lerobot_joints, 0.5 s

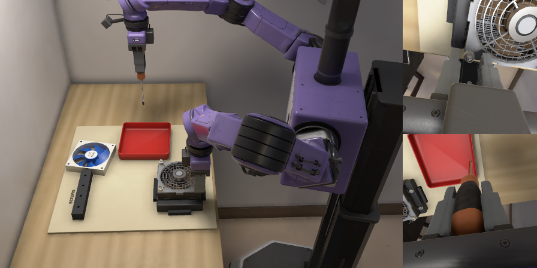R joints 115 16 82 59 -23 -127 -105, 586 -96 265, -1 1 -100, 24 -97 -1, 30. L joints 155 42 30 139 -43 -67 95, 342 185 92, 0 0 -100, 25 -97 0, 26. Torso joints 712. Camera 187 992 948, 14 -76 -64, -98 -20 2
{"right_j1.pos": 114.9, "right_j2.pos": 16.3, "right_j3.pos": 82.2, "right_j4.pos": 59.0, "right_j5.pos": -23.1, "right_j6.pos": -127.4, "right_j7.pos": -105.2, "right_grip.pos": 32, "left_j1.pos": 155.4, "left_j2.pos": 42.2, "left_j3.pos": 29.6, "left_j4.pos": 138.6, "left_j5.pos": -43.2, "left_j6.pos": -66.7, "left_j7.pos": 95.4, "left_grip.pos": 27, "t1.pos": 712.3}

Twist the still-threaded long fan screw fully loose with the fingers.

{"right_j1.pos": 115.1, "right_j2.pos": 16.3, "right_j3.pos": 82.2, "right_j4.pos": 58.9, "right_j5.pos": -22.9, "right_j6.pos": -127.6, "right_j7.pos": -105.1, "right_grip.pos": 22, "left_j1.pos": 154.0, "left_j2.pos": 42.3, "left_j3.pos": 29.7, "left_j4.pos": 138.7, "left_j5.pos": -45.0, "left_j6.pos": -66.1, "left_j7.pos": 96.1, "left_grip.pos": 27, "t1.pos": 711.4}
